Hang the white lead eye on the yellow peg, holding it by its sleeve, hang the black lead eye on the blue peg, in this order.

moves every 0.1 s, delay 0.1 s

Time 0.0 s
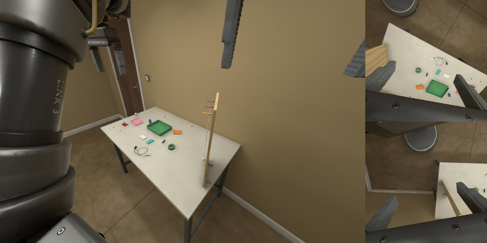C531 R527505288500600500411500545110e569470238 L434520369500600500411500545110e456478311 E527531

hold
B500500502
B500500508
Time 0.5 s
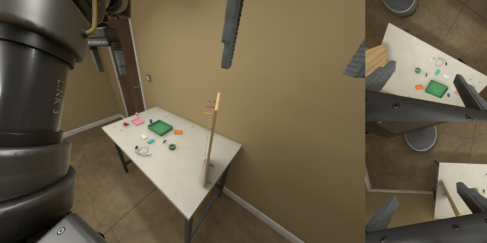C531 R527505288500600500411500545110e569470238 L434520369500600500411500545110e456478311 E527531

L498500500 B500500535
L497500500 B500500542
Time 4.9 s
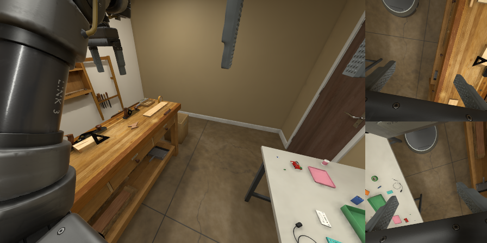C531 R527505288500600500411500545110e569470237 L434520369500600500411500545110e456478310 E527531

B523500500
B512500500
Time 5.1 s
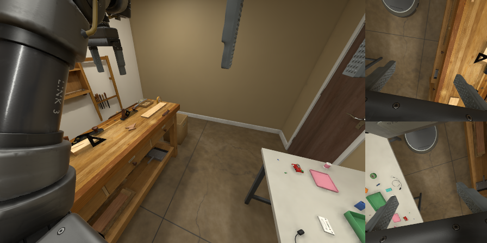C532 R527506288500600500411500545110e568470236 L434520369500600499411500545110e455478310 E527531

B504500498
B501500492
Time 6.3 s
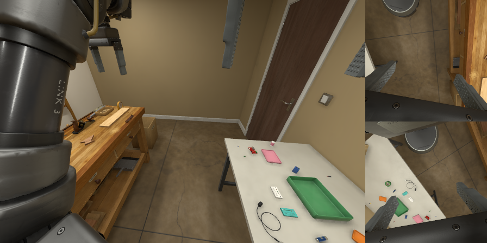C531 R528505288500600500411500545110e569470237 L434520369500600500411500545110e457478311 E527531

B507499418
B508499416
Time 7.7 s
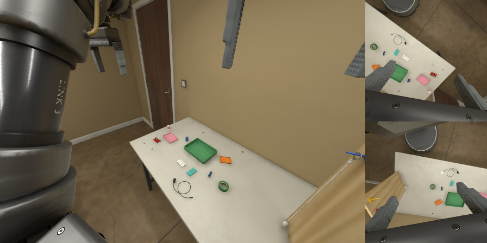C531 R528505288500600500411500545110e569470237 L434520369500600500411500545110e456478311 E527531

B503499456
L498500499 B503499464
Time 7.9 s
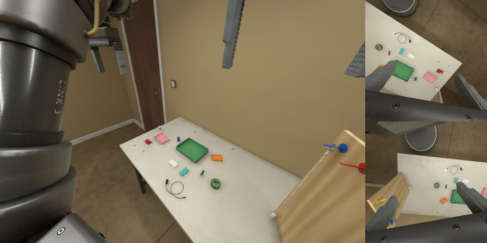C531 R528505288500600500411500545110e569470237 L434520369500600500411500545110e456478311 E527531

B502499473
R498500500 B501499481
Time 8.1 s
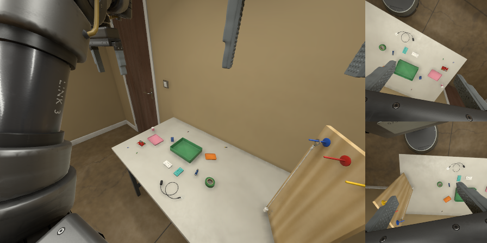C531 R528505288500600500411500545110e569470237 L434520369500600500411500545110e456478311 E527531

L498500500 B501499490
L497500499
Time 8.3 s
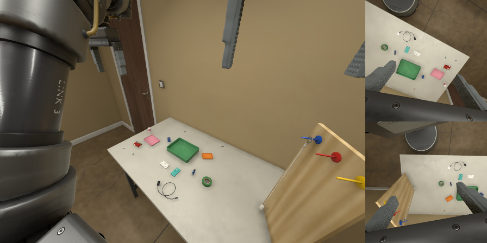C531 R527505288500600500411500545110e569470238 L434520369500600500411500545110e456478311 E527531

hold
hold
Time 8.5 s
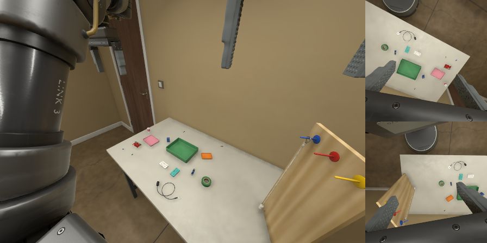C531 R527505288500600500411500545110e569470237 L434520369500600500411500545110e456478311 E527531

hold
hold
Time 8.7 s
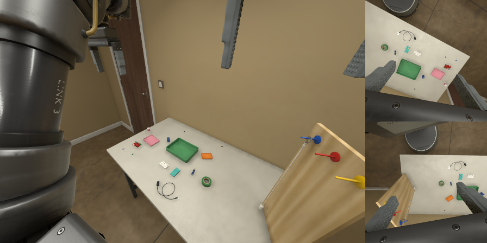C531 R527505288500600500411500545110e569470237 L434520369500600500411500545110e456478311 E527531

hold
B500500500 E493500
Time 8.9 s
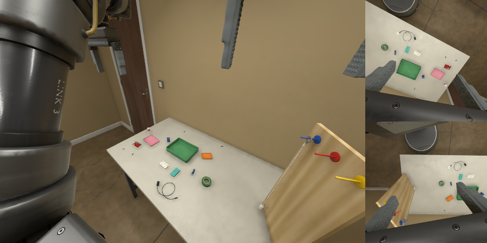C531 R527505288500600500411500545110e569470238 L434520369500600500411500545110e456478311 E527531

E476501
E458502
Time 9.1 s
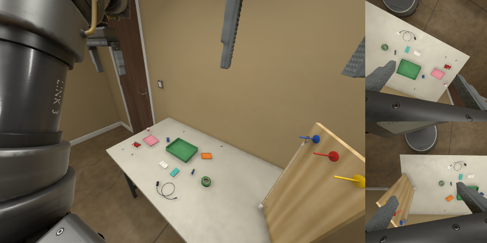C531 R526505289500600500409500543110e569470239 L430520367500600500410500543110e454478310 E525531

E454503
hold
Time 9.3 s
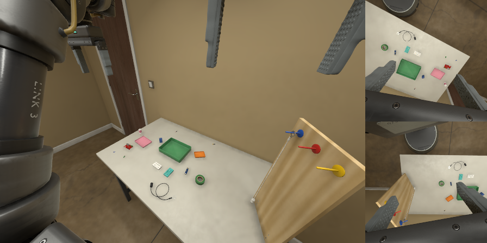C532 R520505292500600500406500533110e567470246 L416520360500600500406500533110e446478305 E520532

hold
hold
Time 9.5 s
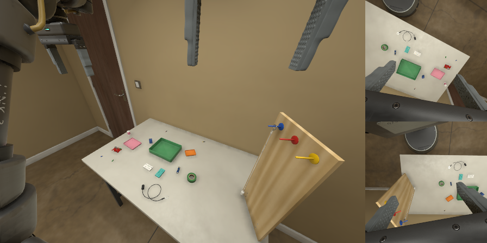C532 R516505293500600500404500528110e566470250 L410520355500600500404500528110e442477302 E516532

hold
hold
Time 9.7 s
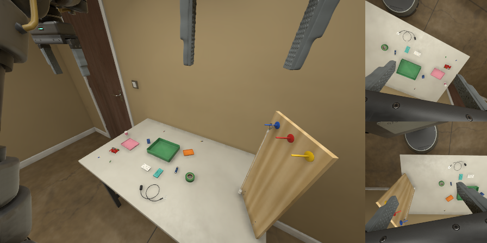C532 R516505293500600500404500528110e566469250 L409520355500600500404500528110e441477302 E516532

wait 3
L499500500
L497501499499499501500
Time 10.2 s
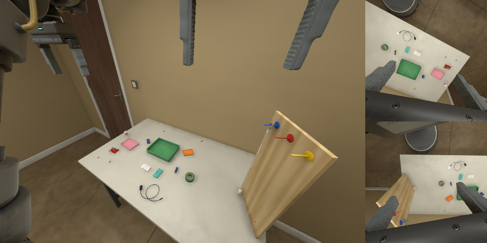C532 R516505293500600500404500528110e566469250 L409520355500600500404500528110e441477302 E516532

L493503498498498502500
L490505498498498503500
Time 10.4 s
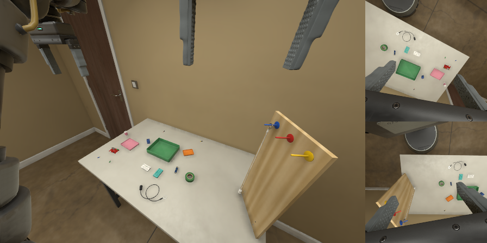C532 R516505293500600500404500528110e566470250 L408520354499600499404499526110e442478302 E516532

L487506497497497503500
L484506496496496504500e502507510
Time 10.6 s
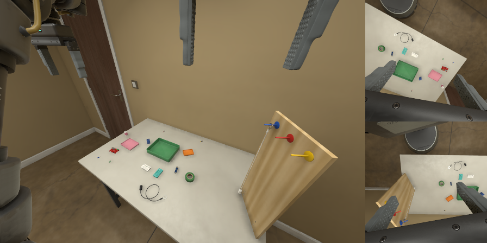C532 R516505293500600500404500528110e566469250 L405521354497600497403498525110e441478303 E516532

L481507494495495505500e504508512
L479507493494495506500e504509513
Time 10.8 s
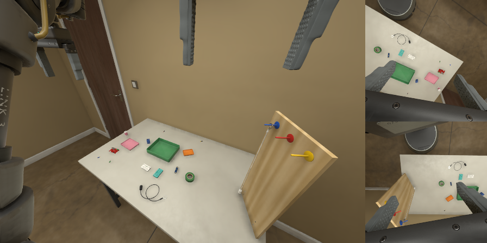C532 R516505293500600500404500527110e566469250 L401523353494600494402495522110e442480306 E516532

L477507491493495507500e503510513
L475507489493494508500e503511514
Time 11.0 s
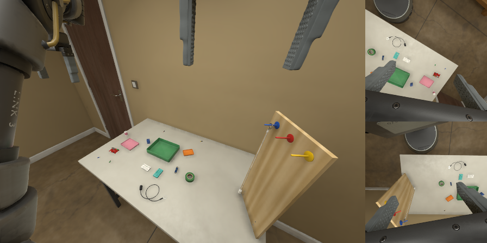C532 R516505293500600500404500527110e566469250 L397524351490599489402492518110e442482308 E516532

L473506487492493509500e503513515
L471504484491492509500e503514517
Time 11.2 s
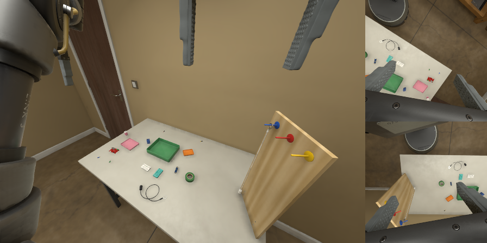C532 R516505293500600500404500528110e566469250 L392525349485597483402487514110e443484311 E516532

L471501482491492510500e504516518
L471499480490492511500e504517518
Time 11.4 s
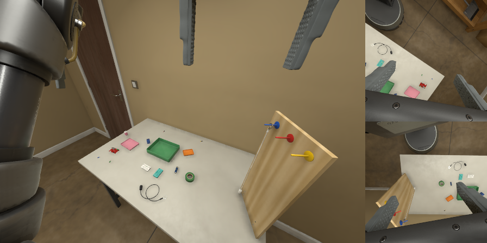C532 R516505293500600500404500528110e566469250 L386526345480595476402482510110e443487314 E516532

L473496478489491512500e504519519
L474492476489490513500e505520519
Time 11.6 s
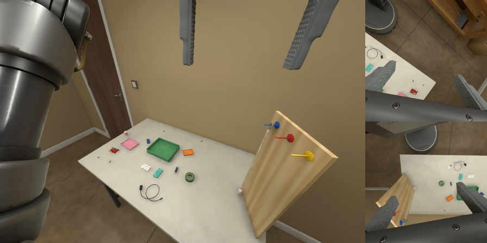C532 R516505293500600500404500528110e566469250 L380525341474591468403475506110e444491318 E516532

L477488474489490514500e505521519
L480484473488490515500e505523520
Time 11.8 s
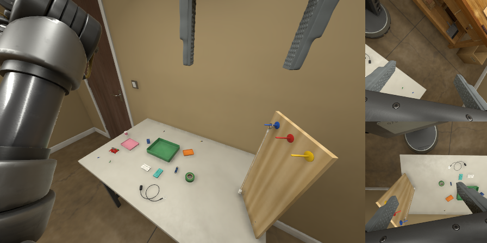C532 R516505293500600500404500528110e566470250 L375523336469586459406466501110e445495321 E516532

L484479472487490515500e506525520
L489474473487489516500e507527520
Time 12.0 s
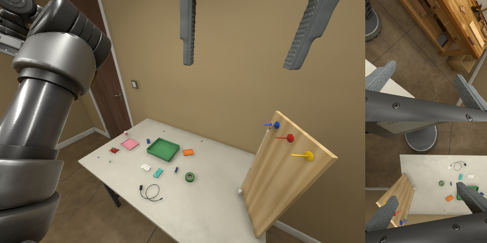C532 R516505293500600500404500527110e566469250 L372519331464579450410457498110e446499325 E516532

L496470474487489516500e507529519
L503467475487489517500e507530519
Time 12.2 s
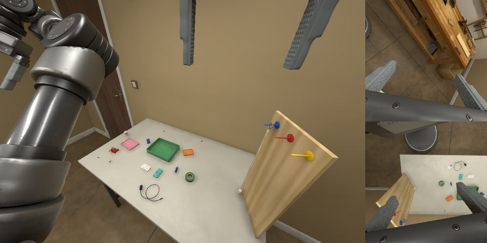C532 R516505293500600500404500528110e566470250 L371513325460570441415447495110e447505329 E516532

L510465476486489518500e508531518
L517463478486489518500e506534519
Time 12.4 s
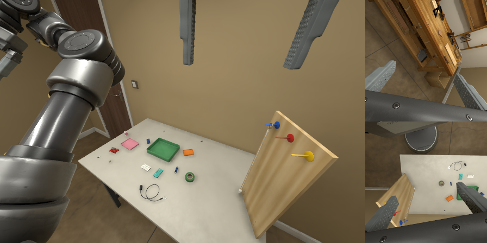C532 R516505293500600500404500528110e566469250 L372507321457559432423437494110e449510332 E516532

L524463479486488518500e504538520
L531466480485486518500e502542518
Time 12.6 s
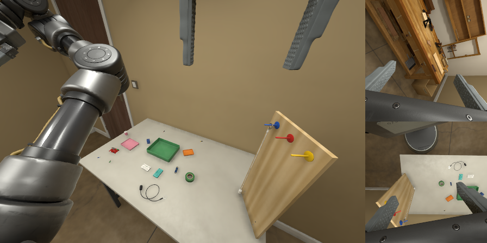C532 R516505293500600500404500527110e566469250 L377499317456547424431428495110e449517336 E516532

L538469480485484519500e500545518
L546474482485483519500e496549517
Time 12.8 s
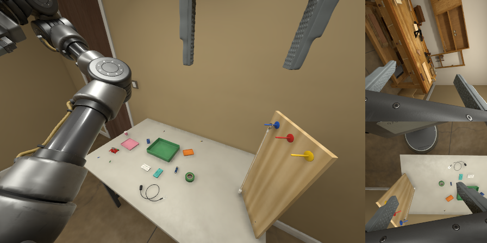C532 R516505293500600500404500528110e566470250 L384493313459534415442419496110e450526339 E516532

L555479484486482519500e492553517
L564486488486482519500e490557514
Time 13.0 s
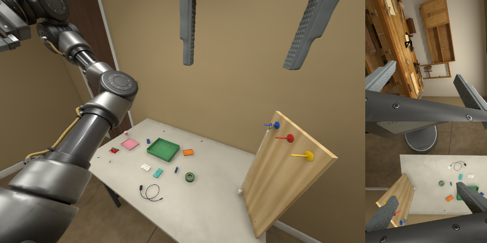C532 R516505293500600500404500528110e566469250 L394488309466520408453412498110e449535342 E516532

L571494492487482520500e487559510
L578502497488484521500
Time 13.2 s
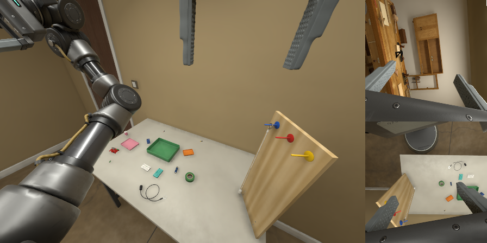C532 R516505293500600500404500527110e566469250 L408487308474508404465406502110e448547345 E516532

L582510501489486521500
L585516503489487518500
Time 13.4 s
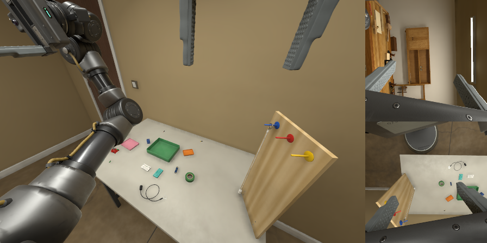C532 R516505293500600500404500527110e566469250 L424488308483497402479402506110e446558345 E516532

L586518503489487514500
L587516503488485507500
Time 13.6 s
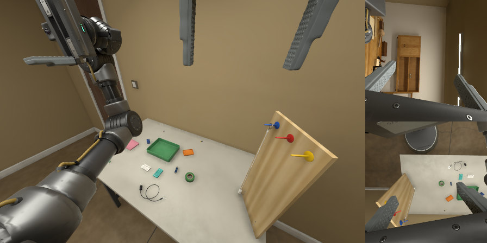C532 R516505293500600500404500527110e566469250 L441492309491489401488401512110e443568345 E516532

L589513504488481500500
L589509507489476492500e479513498
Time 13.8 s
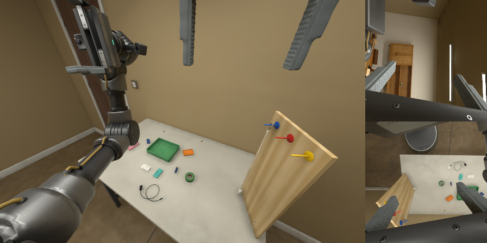C532 R516505293500600500404500528110e566469250 L458494309502480402488403519110e440574344 E516532

L591508512491471487500e481505499
L590509518494467483500e481502499
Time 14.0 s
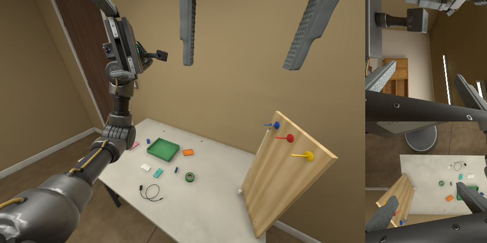C532 R516505293500600500404500527110e566469250 L476496312517473405476406523110e437575344 E516532

L589515524498464482500
L583522530503462483500
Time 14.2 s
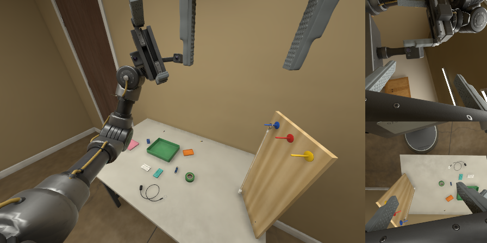C532 R516505293500600500404500528110e566469250 L494499316534468412460410517110e433575344 E516532

L577530535507461485500
L569537540511461487500e480497498
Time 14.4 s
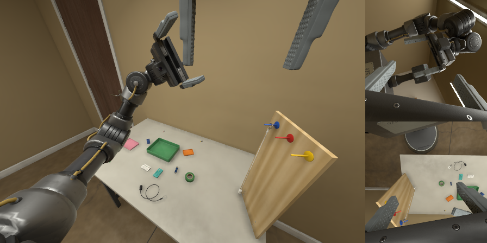C532 R516505293500600500404500528110e566469250 L510505322552467422448414502110e430575344 E516532

L561544542513462489500e479498498
L555549543516463491500e480497498
